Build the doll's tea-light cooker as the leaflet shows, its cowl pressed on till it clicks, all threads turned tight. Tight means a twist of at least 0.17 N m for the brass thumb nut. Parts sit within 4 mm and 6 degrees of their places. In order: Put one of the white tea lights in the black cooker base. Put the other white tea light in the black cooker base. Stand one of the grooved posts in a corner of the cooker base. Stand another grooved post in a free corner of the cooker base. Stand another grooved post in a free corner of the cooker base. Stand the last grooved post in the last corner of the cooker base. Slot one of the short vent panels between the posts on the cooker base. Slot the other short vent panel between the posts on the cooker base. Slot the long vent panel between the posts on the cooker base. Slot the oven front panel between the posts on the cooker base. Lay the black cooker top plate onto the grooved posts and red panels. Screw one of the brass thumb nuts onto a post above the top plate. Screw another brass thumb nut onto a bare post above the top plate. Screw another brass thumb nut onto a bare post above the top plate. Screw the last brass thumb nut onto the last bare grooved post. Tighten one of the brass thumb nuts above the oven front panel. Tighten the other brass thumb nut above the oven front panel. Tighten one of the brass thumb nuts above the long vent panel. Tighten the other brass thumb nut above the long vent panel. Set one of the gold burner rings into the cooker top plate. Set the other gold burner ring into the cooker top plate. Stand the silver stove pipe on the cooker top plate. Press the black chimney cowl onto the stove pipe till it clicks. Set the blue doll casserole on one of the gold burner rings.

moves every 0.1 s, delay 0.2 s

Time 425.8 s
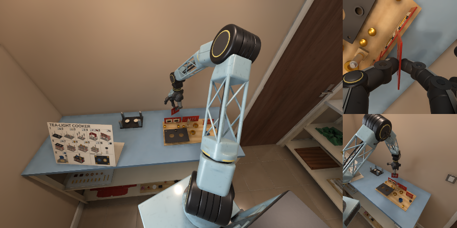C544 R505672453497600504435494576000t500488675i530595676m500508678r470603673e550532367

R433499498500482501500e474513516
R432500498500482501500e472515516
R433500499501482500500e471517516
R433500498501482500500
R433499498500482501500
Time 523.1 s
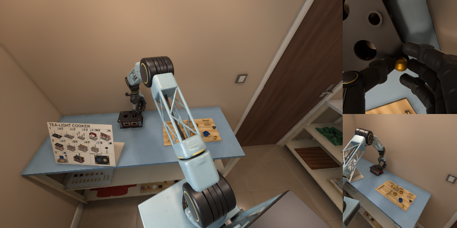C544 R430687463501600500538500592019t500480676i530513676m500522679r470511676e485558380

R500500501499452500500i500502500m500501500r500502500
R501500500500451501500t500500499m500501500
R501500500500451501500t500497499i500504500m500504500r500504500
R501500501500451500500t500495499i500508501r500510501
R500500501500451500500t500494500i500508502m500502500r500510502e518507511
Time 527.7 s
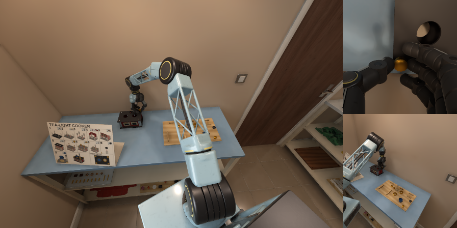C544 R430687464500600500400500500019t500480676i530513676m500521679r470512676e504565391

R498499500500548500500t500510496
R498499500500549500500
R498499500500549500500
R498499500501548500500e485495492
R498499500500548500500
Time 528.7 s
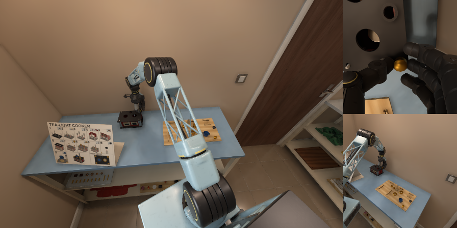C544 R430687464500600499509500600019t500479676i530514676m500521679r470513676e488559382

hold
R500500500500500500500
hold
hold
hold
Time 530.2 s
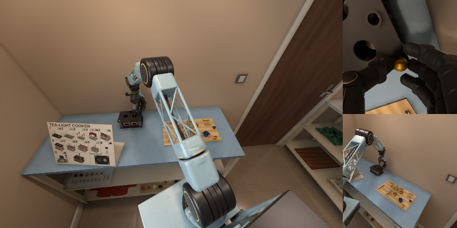C544 R430687463501600500539500592021t500478676i530514676m500522679r470513676e485558380

R500493500i500502500m500501500r500502500
R501488500500499500500t500496499i500505500m500504500r500504500
R501485500t500494499i500509501m500505499r500510500
R500485500i500509501m500503499r500510501
R500488500t500497500i500507501
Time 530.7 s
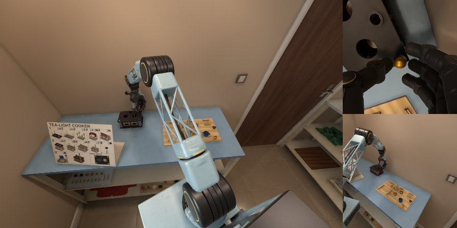C544 R430684464500600500539500592024t500476676i530516676m500524679r470515676e486557380

R500493500i500504501r500504501
Ri500502501
hold
hold
R509500496500498500500t500499500i500501500r500501500
R518501493500495500500
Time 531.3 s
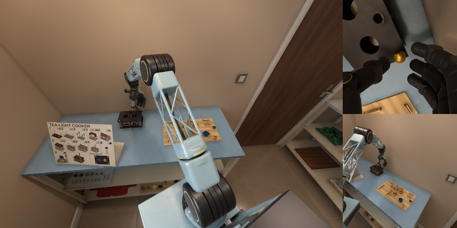C544 R430679464500600500538500592032t500472675i530526678m500527678r470526678e486555378

R530501490500491500500
R537501488500488500500
R545502485500484500500
R551501482499480500500
R554502481499477500500
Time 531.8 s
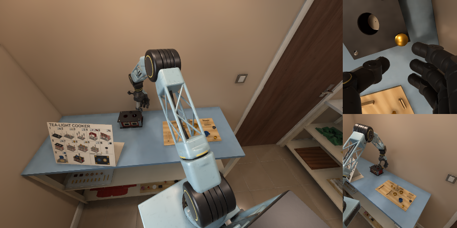C544 R441680460501600500527499596033t500471676i530527678m500527678r470526678e493549377

R554502482499476500500
R553503482499476500500e541483494
R553502482499476500500e542485493
R554503481499475500500e540486492
R554502481500475500500e539487491
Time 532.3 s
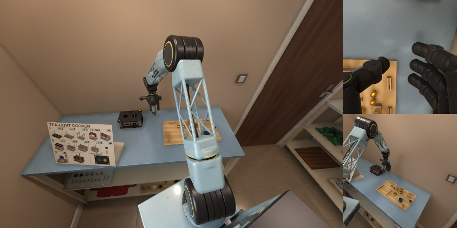C544 R465681452500600500491500600033t500471676i530527678m500527678r470527678e512538373

R553502482500477499500e538488490
R552502482499479499500e536490490
R547502484499481500500
R542502486499484500500
R535502488499488500500
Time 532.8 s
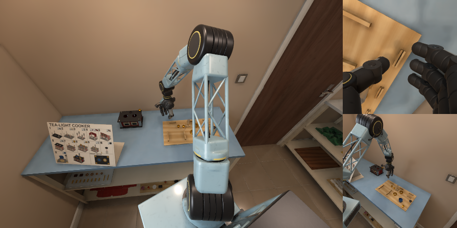C544 R495682441500600501447500585033t500471676i530527678m500527678r470527678e533531368

R528502490500491499500
R521501492500494499500
R514500494499496500500
R508500498499498500500
hold
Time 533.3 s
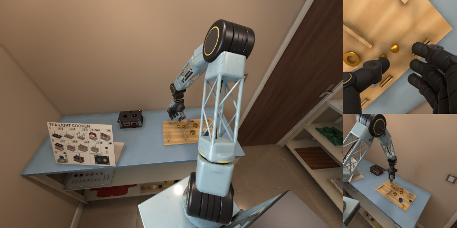C544 R512683435500600501430500571033t500471676i530527678m500527678r470527678e544528363

R500500500
hold
R500501500
R501508500
R501515501
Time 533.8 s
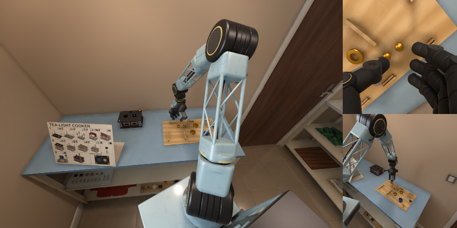C544 R515683435500600500429500570033t500471676i530527678m500527678r470527678e545528363

R501524501
R500529501
R500532500
R500531500
R500527500
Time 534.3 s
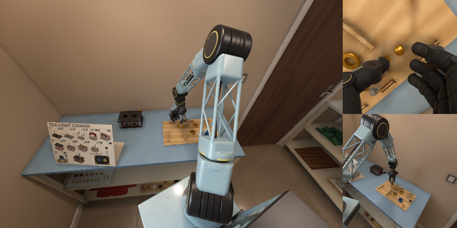C544 R515692435500600499429501570033t500471676i530527678m500527678r470527678e544533369

R500521500
R500515500
R501511499
hold
hold
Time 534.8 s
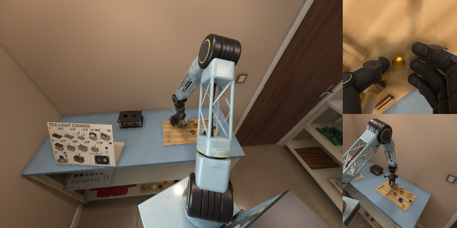C544 R515705435500600500429500570033t500471676i530527678m500527678r470527678e543540376

hold
hold
Rt500501500i500499500m500498500r500499500
Rt500504500i500495500m500495500r500496500
Rt500508500i500492500r500492500
Rt500506500i500496500m500495500r500496500
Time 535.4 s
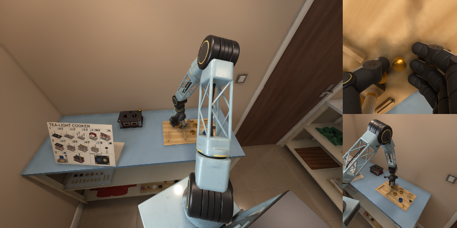C544 R515707435500600500429500570033t500471676i530527678m500527678r470526678e542540377

Ri500495500m500495500r500496500
Rt500499500i500496500m500495500r500496500
Rt500503499i500499500m500499499r500499500
Rt500507498i500499499m500498499r500499499
Rt500511497i500498499m500497499r500498499
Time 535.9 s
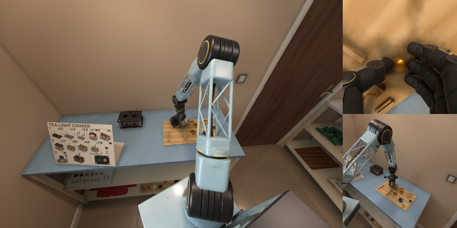C544 R515707435500600500429500570021t500476676i530519678m500521679r470519678e542540377

Rt500508497m500495498
R500499500t500507498i500497500m500492498r500497500
R499492500i500498499
R498483501500499500500m500490497
R495472501501497500500i500498500r500499500
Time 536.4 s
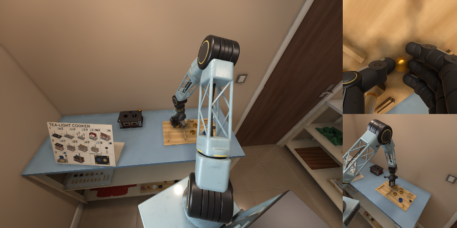C544 R515707435500600500429500570020t500480675i530517677m500523679r470517677e542540377

R490465501500494500500t500506498i500499500
R479460504500487500500m500489497e505484483
R469461507500479501500e504489488
R459467509500474501500e499495495
R453474510500471501500
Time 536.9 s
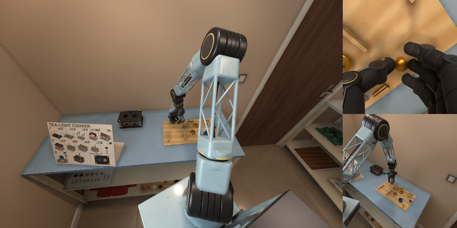C544 R512694435500600500424500565019t500480675i530515677m500523679r470515677e543533369

R448481511500468501500
R447487511500467501500
R446492511500466501500
R445495512500464501500
R445497512499463501500
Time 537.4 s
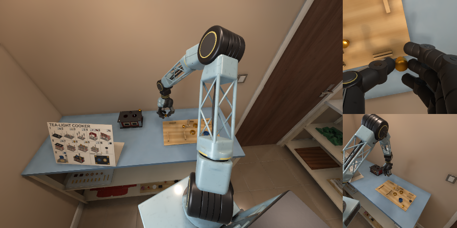C544 R489680440499600501402498520019t500480675i530514676m500523679r470515677e541534371

R445499512499463501500
R445500512500462502500
R445500511500462502500e483533525
R445500511500462501500e480535525
R445500512499462501500
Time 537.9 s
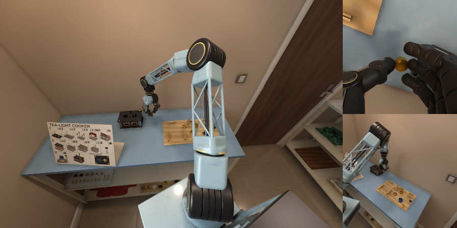C544 R457678447497600498414497450019t500480675i530514676m500523679r470515677e533547383

R444500512499463501500
R445500511500464501500
R444500511500465501500
R445500511500466501500
R445500511500468501500
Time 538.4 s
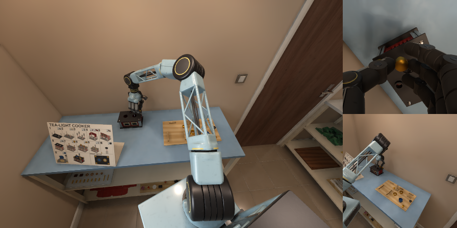C544 R429678453498600495464494407019t500480675i530514676m500523679r470515677e518566394

R447500511500471501500
R451500510500475500500t500506499m500488496r500499500
R458503509500479500500
R467508507501484500500
R477512504501489500500
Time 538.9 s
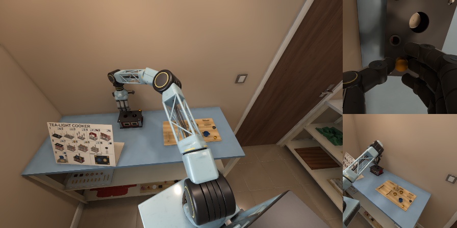C544 R401678459501600492518492402019t500480675i530514676m500523679r470515677e493586397

R487512503501493500500
R494510502t500507498i500499500m500488496r500499500
R499506501
hold
R500501500
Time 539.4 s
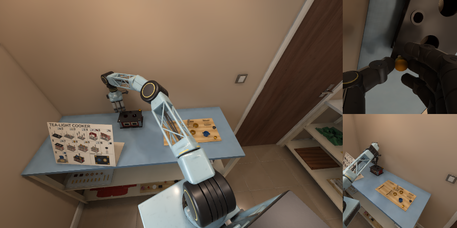C544 R391683461503600493536492407019t500480676i530514676m500522679r470514677e478597394

R500500500t500506498m500489497
Rt500505498m500490497r500501500
hold
Rt500504499i500501501
R500500500501500501500m500489496
R501501500
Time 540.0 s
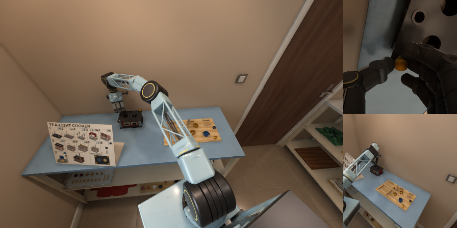C544 R390684461503600493536493407019t500480676i530514676m500523679r470514677e478597395

R501502500t500505498
R500503500m500491497
R498503500
R498502500m500490497
R499502500t500506498
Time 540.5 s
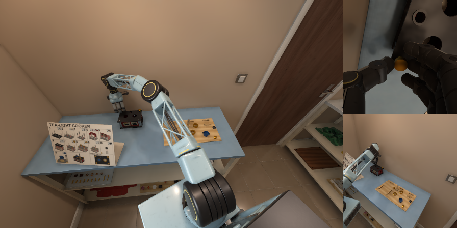C544 R390685461502600494536494407019t500479676i530515677m500522679r470514677e479597395

R501503500
R501503500i500499500
hold
R500499500
hold
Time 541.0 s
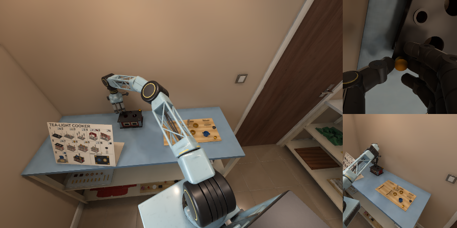C544 R390687461502600494536494407019t500480676i530515677m500522679r470514677e479597395

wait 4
R500500500500517500500e495488494
R500500500500535500500e493480490
R501499500501544500500
R501499500500544500500
R502499500500544500500
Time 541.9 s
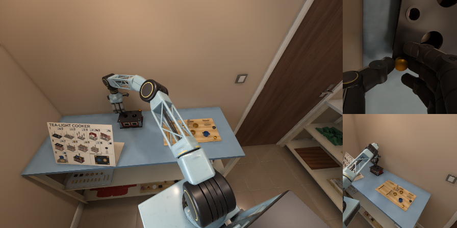C544 R390687461500600494514494401019t500480676i530514677m500522679r470514677e478593393

R502499500500544500500
R502499499500544500500
R502500499500544500500
R501500499500544500500t500505499i500501500
R501499499500544500500m500490497e500488495
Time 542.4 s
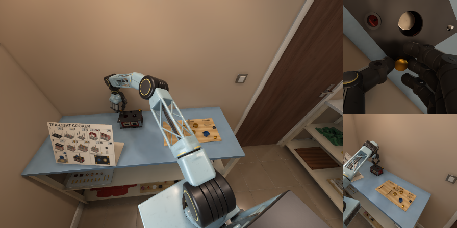C544 R391686461496600496439494421019t500480676i530514677m500522679r470514677e478586391

R501499498500544500500
R501500498500544500500m500491497
R501500498500544500500t500504499
R501500498500544500500m500492498r500501501
R500500498500544500500t500503499i500501500
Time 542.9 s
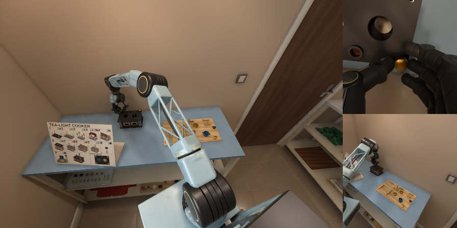C544 R391686460494600500401494489019t500479676i530515677m500522679r470514677e477579388

R500499498500544500500m500492498
R499499498500544500500t500502499m500493498r500501500
R500500498500544500500
R499500499501545500500e487496490
R499499499501546500500t500503499m500492498
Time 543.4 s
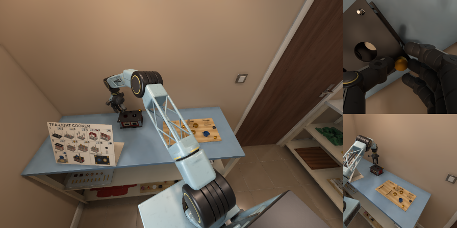C544 R391686460495600503423494563020t500479676i530515677m500523679r470515678e472574382

R499499499500546500500t500504499m500491497r500499500
R499499499500546500500i500499500
R499500500500546500500
R499499499500539500500
R499499499500522499500m500492498
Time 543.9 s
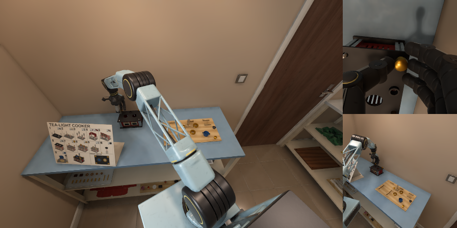C544 R391686459499600506493494600020t500480676i530515677m500522679r470515678e464573377

Rt500503499i500501500r500501500
Rt500502499m500492498
Rm500493498
Rt500501500m500496499
Rm500499500
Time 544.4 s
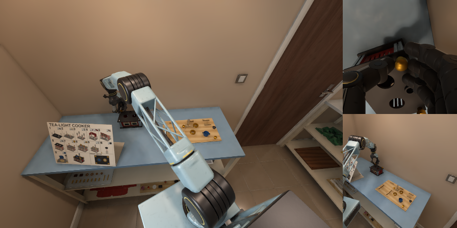C544 R390686459502600505529494595020t500480676i530515677m500523679r470516678e460574375

R500500500499494500500t500499500m500501500
R501500501497478501500
R501500503495464501500t500499500i500501500r500501500
R502500503495458500500t500498500i500502500m500500499r500502500
R501501502497456500500t500495500i500505500m500504500r500505500
R500500501499455500500t500493499i500508500m500505499r500508500
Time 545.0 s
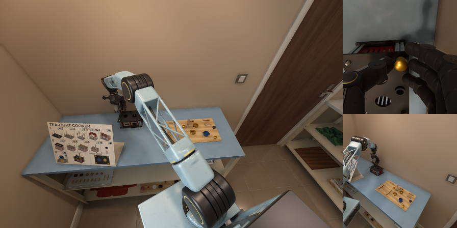C544 R390686460500600501494499600023t500478676i530516677m500524680r470516678e463576378

R501499500500454500500m500502499
R500500500500454500500t500498499m500499499
R500500500500455500500i500502501m500498500
R500500500500455500500t500501500r500501500e511504509
R500500500500455500500
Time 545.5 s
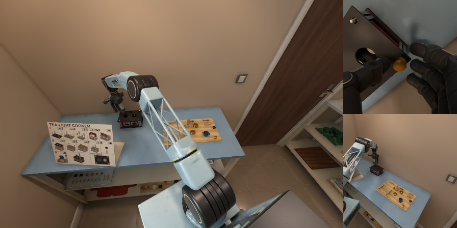C544 R390686460500600500423500564032t500472676i530524677m500527678r470524678e467579382

R501500500499455500500
R500500500499455500500
R500500500500455500500m500499499
R500500500500455500500
R500500499500454500500
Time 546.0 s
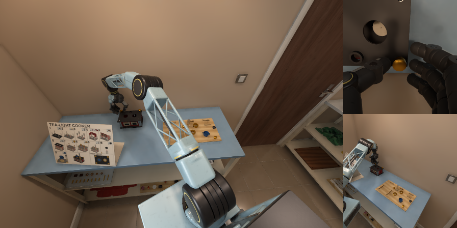C544 R390686460500600500400500496030t500473676i530525678m500526679r470525678e472581386

R500501500500454500500
R501500500500455500500
R501500500500455500500
R500499500500455500500
R500500500499455500500e508510508
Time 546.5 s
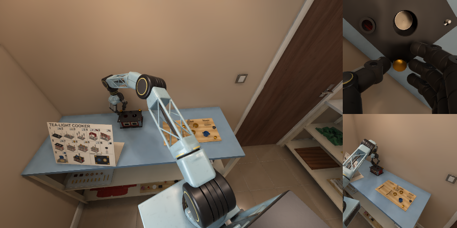C544 R390686460500600500441500419029t500473676i530525678m500525678r470525678e476583389

R500500500499455500500
R500501500500455500500
R500499500500455500500
R500500499500467500500
R500501500500485500500
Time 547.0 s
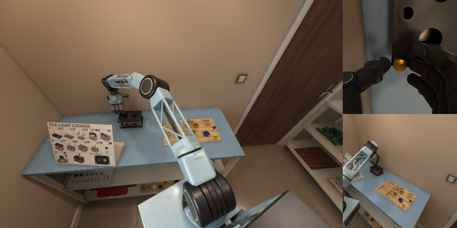C544 R390687460500600500511500401029t500473676i530525678m500525678r470525678e479587392

hold
hold
Rt500502500i500497499m500499500r500498500
Rt500504500i500494499m500496500r500496500
Rt500504500i500495500
Rt500504500i500496500m500496500r500496500
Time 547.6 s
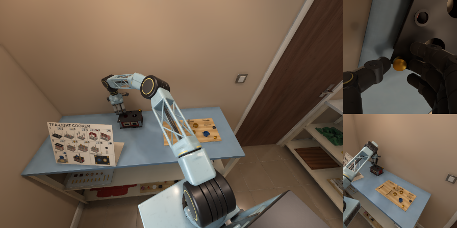C544 R390687460500600500540500408029t500473676i530524678m500525678r470525678e480588393

Rt500504500i500497500m500496500r500496500
R501499500500503500500t500499500i500501500m500501500r500499500
R501499500500518500500t500505498i500498499m500498499r500499499
R500500499500534500500t500510496i500496498m500495498r500497498
R500500499500543500500t500514495i500493498m500493498r500495498
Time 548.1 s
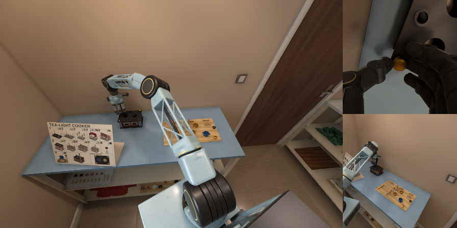C544 R390687460500600500539500408021t500477676i530518678m500521678r470519678e480588393

R500499499500544500500i500495499
R500499499500544500500m500493498e496495496
R500499499500544500500t500512496i500498500m500492498r500498500
R500499499500545500500r500498500
R500499498501545500500t500512496m500491498
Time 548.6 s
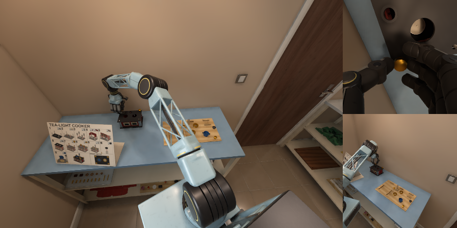C544 R391687460500600500469500405019t500479675i530513676m500521678r470515676e478585390

R499499498501546500500i500499500m500490497
R499499498500546500500r500499500
R499500499500546500500t500513496i500499500
R499499499500546500500t500513495r500499500
R499499499500547500500m500489497e493497494
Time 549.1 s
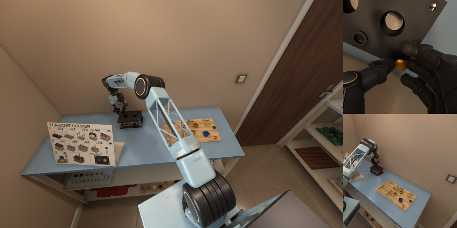C544 R391687460500600500409500458019t500479675i530511676m500521678r470513676e474582387

R498500499500547500500t500512496m500489497
R498499499500546500500t500511496m500490497
R498499499500546500500t500510496r500501500
R498499500500546500500i500501500
R498499500501547500500t500510496
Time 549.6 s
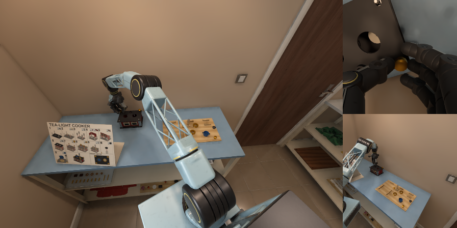C544 R391687460500600500408500539019t500480676i530511676m500522678r470512676e470580384

R498499500501547500500
R499499500500546500500
R499500500500546500500t500511496
R499499501500546500500e493500495
R499499501500546500500i500499500r500499500
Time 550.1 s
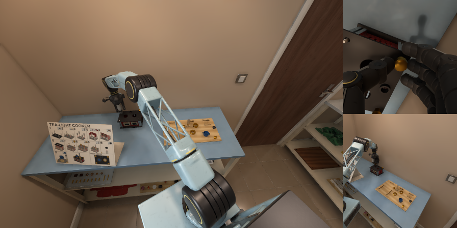C544 R391687460500600500467500594019t500480676i530511676m500522678r470513676e465578380

R499499501500533500500m500489497
R500499501501515500500
hold
R500499501500500500500
Rt500509496r500501500
